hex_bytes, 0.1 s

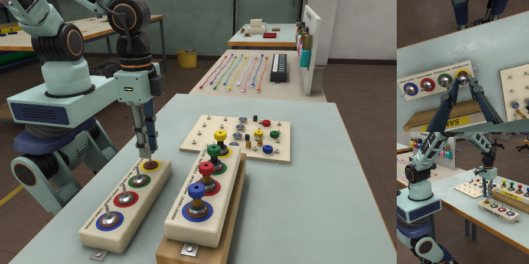R -127 324 573, 1 100 0, 26 0 97, 27. Base. Camera 1277, -2 46 89, 100 3 0

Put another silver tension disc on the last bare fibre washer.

7FA7FD819800800800D53800800800
